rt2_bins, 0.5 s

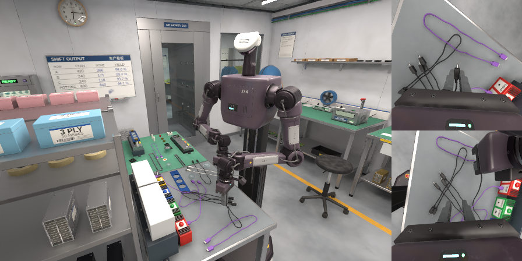R 272 3 152, 27 18 -95, 96 -1 27, 26. L 371 103 103, 9 6 -99, 99 14 10, 12. Base. Camera 999 537 790, -66 -66 -36, -70 71 -2

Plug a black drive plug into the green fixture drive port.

0 123 168 114 118 138 195 195 193 131 142 119 98 78 255 128 128 128
